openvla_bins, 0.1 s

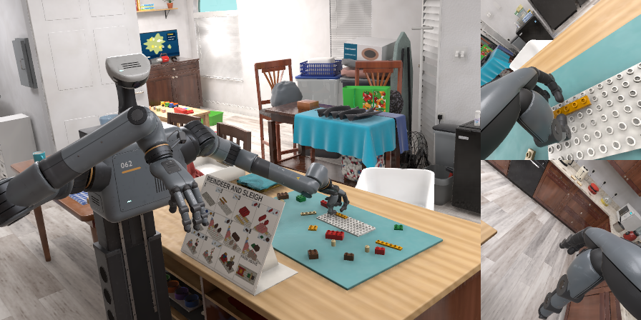R -125 126 1148, 8 95 30, 62 19 -76, 96, tips 17 -13 122, 29 106 123, 6 107 125, -18 107 121. L 389 212 2009, 7 95 31, -72 26 -64, 10, tips 17 -28 108, 26 -64 109, 6 -44 67, -13 -42 60. Base. Camera 862, -8 -95 -30

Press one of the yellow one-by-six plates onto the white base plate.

128 128 128 128 128 128 255 128 128 128 128 128 128 128 128 128 128 128 128 128 128 128 128 128 128 23 128 128 128 128 128 128 128 127 130 128 129 130 128 128 128
